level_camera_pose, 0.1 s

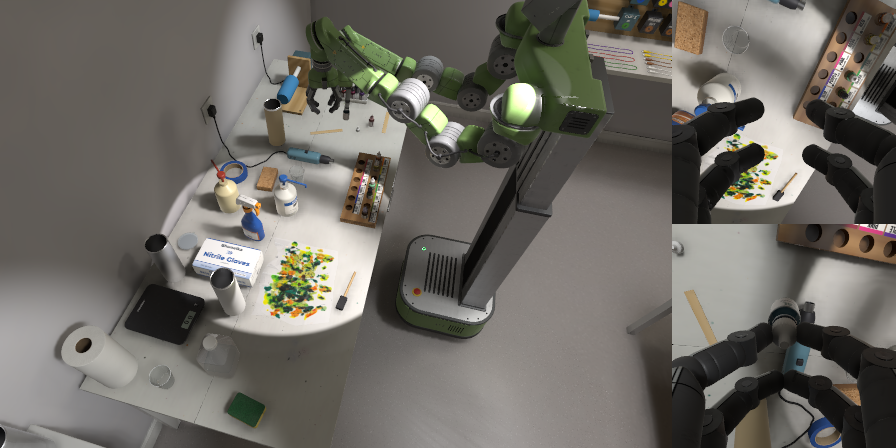R 36 1074 1332, -5 99 -16, -4 -16 -99, 12, tips 19 -13 147, 18 15 147, -18 6 143, -18 -7 143. L -31 907 1116, 1 100 1, 99 -1 13, 28, tips 18 22 147, 18 -22 147, -18 -22 146, -18 22 146. Base. Camera 1328, 1 82 58, 100 -1 0
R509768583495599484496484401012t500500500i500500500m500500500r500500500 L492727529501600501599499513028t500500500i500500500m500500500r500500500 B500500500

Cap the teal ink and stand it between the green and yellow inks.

R513769576494598479542483411000t500508497i498489496m500499499r500502500 Lm500501500
